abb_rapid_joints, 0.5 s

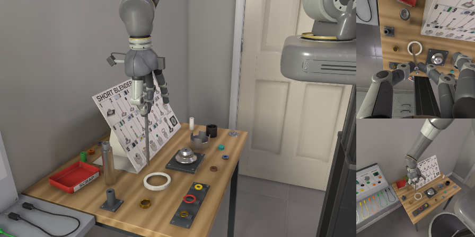R joints -23 35 0 112 -15 39 104, 523 187 1042, 1 -4 -100, 6 -100 4, 2, tips 0 -12 174, 30 94 176, 0 13 176, -30 95 177. Torso joints 949. Base. Camera 155 885 1326, 33 -87 -38, -94 -35 -1
MoveAbsJ [-23.1,35.4,0.4,111.9,-15.0,38.8,103.9], vmax, fine, tool0;
g_MoveTo 2.1;
Set_thumb [0.0,-12.4,174.0];
Set_index [30.3,94.2,176.3];
Set_middle [0.0,13.0,176.5];
Set_ring [-30.3,94.5,176.5];
Set_torso [949.2];
Set_base [0.0,0.0,0.0];

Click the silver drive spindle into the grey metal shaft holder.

MoveAbsJ [-13.3,27.8,-0.9,126.2,-13.1,30.8,95.8], vmax, fine, tool0;
g_MoveTo 0.0;
Set_thumb [0.0,23.0,151.1];
Set_index [30.3,94.1,176.3];
Set_middle [0.0,-39.5,136.2];
Set_ring [-30.3,94.4,176.6];
